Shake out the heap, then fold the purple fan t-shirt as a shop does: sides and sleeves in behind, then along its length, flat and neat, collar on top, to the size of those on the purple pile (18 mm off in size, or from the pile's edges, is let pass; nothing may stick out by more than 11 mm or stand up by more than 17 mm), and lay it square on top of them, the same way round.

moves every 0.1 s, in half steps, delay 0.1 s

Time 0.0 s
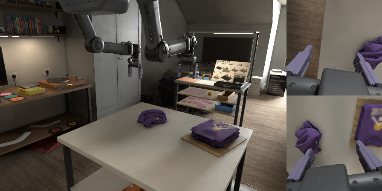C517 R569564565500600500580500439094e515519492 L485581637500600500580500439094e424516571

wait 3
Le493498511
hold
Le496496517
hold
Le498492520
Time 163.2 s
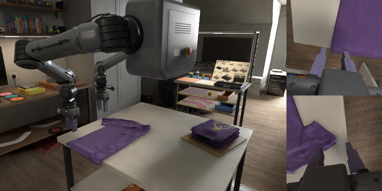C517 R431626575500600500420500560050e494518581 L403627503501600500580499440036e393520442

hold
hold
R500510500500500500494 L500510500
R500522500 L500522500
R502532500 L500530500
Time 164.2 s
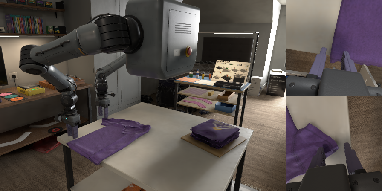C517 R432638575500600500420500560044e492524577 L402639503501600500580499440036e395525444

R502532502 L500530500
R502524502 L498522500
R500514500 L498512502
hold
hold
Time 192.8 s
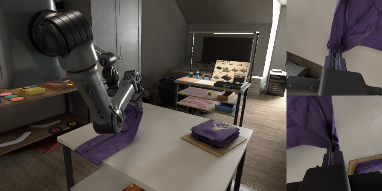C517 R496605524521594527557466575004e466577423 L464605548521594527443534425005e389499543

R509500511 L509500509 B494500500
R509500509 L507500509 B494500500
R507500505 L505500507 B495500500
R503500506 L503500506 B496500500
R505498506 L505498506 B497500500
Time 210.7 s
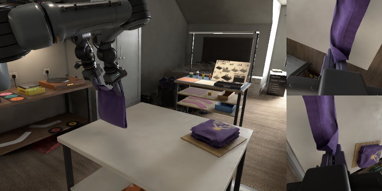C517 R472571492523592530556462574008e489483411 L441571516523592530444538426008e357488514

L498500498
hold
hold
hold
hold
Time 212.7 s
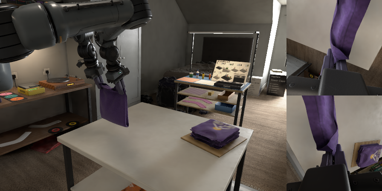C517 R475570493523593530556462574008e492483412 L444570517523593530444538427008e361487515

L502500502498500502500 B531482492
B537479490
B542476488
B547474487
B551472486
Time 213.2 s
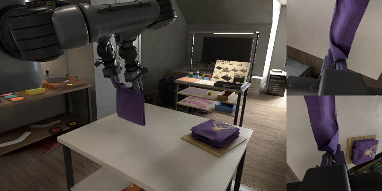C517 R498570498524593529559462572008e512483415 L468570523523593529441537428008e385487523

B554469485
B557467485
B559466484
B561466484
B561466484
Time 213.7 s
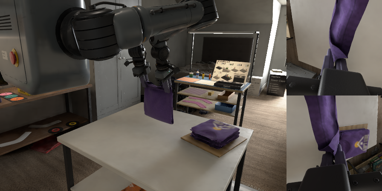C517 R537570503526593527563462568008e546483420 L508570530525593527437537432008e425487535

B561465484
B560465483
B559466484
B557468485
L498500500500500500500 B554470485
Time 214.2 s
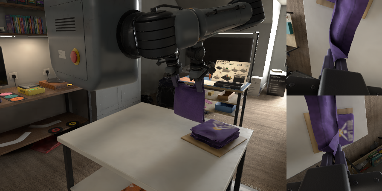C517 R580570506527593526567462564008e583483423 L553570535527593526433537436008e470487545

B550471486
R498500498500502502500 B546474488
B542477489
R498500502 B537479490
B531482491
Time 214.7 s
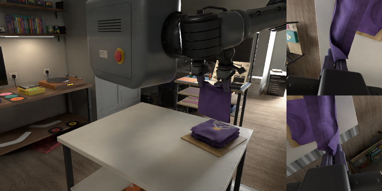C517 R614570507528593524571463560008e613483423 L589570537528593524430537439008e506487552

B525486493
R496502498500500500500 B519490495
B513493497
hold
hold
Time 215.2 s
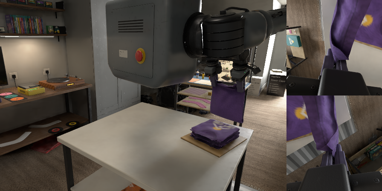C517 R631570507529593524572462559008e628483423 L606570537529593524428537441008e524487554

hold
hold
hold
hold
hold
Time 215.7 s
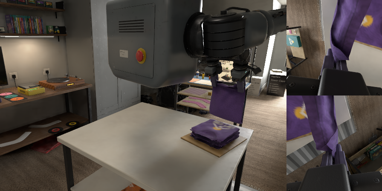C517 R630570507529593524572463559008e628483423 L606570537529593524428537441008e524487554

hold
hold
hold
hold
hold
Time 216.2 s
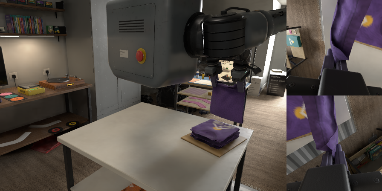C517 R630570507529593524572463559008e628483423 L606570537529593524428537441008e524487554

hold
hold
hold
hold
R505512507 L505512507
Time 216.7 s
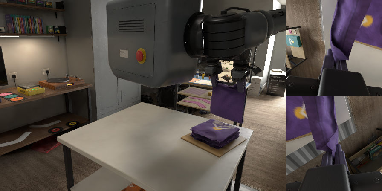C517 R631570507529593524572463559008e628483423 L606570537529593524428537441008e524487554

R510526517 L508526515
R510532519 L508534519
R508534515 L508536515
R503540512 L503538512502500498500
R497540506502500498500 L497540506
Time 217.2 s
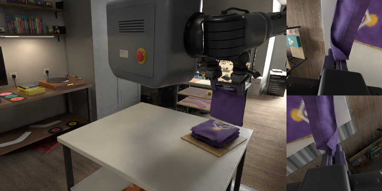C517 R632577511529593523572463559008e627487427 L608577541528593524428537441008e525492554

R485536496505500493500 L483536496503500494500
R474530483507500491500 L476528483507502491500
R469526473507500493500 L469526473507502491500
R469522471507500493500e507508489 L468522469507500491500
R469522471509502491500e504506496 L467524474509500491500
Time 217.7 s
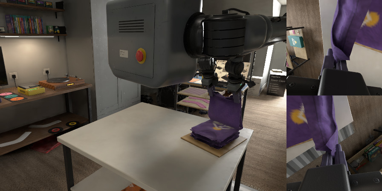C517 R628586508534590528569456557008e628493426 L603586538534590528430544443008e522497556

R467526472509502489500 L467528474509500489500e496512502
R467530474511500487500 L467530474511500487500
R469530475514500482500 L469528475514500484500
R471532475516500482500 L471532475514500482500
R471534475514500482500 L471534475514500482500
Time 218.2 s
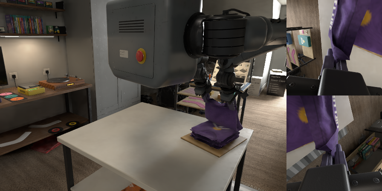C517 R619593501545582536563443552008e629497426 L594593531544582537437558448008e521502557

R473534479514500480500 L471534477516500482500
R473536479516500480500 L473534479516500482500
R473538479516500482500 L476538481516500482500
R476538481514500482500 L478538480514500482500
R480536482514500482500 L480538480514500482500
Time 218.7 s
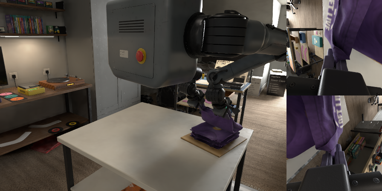C517 R611603494557567547552426542008e625510432 L587603525557567547448574457008e526514553

R480538484514500482500e480600486 L480538484514500482500e490576483
R480540484512500485500e485600472 L480538484514500484500
R482540484512502485500e485578476 L480538486513500486500
R486536487512500485500e481550492 L484536486511502487500
R488534487511500487500 L489536489511502487500
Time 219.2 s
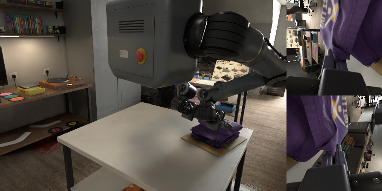C517 R605614490567552554540414533008e620533429 L581614520566552554460586467008e525532547

R487534491511500489500 L487538491511500489500
R489536491509500491500 L489534491509500489500
R491534495507500491500 L491534493507500491500
R496530496505500493500 L496530496505500493500
R498520496 L496518498
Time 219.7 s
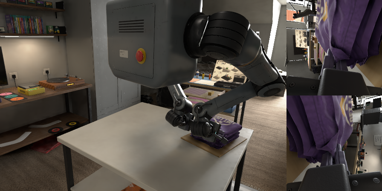C517 R603623487571539558531408525008e613541433 L578624517571539558470592475008e528540539

R498510498500500500500 L498510498
hold
L500504500500500500500
hold
hold
